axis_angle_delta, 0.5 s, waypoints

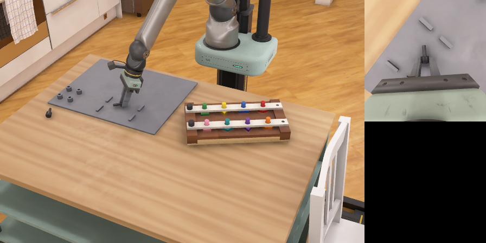R 570 -191 25, 24 -24 -94, -70 -71 0, 20. Camera 1871 694 1098, -72 -35 -60, -43 90 -1

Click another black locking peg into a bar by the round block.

position: -0.1 0.1 1.0; rotation: -0.67 0.22 0.71 0.7; gripper: 0.0
